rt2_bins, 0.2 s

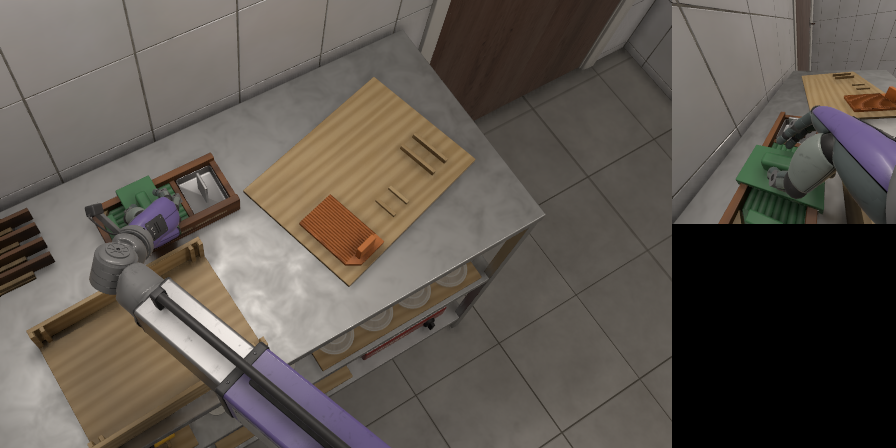R 781 -199 96, 64 -25 -73, -37 -93 0, 36, tips 15 23 122, 23 72 123, 6 76 123, -8 29 69, -17 31 61. Base. Camera 217 179 1411, 18 -39 -90, -80 -60 9

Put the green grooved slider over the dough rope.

0 123 129 153 128 128 128 154 128 128 128 128 128 128 129 127 128 128 128 128 128 127 127 128 128 128
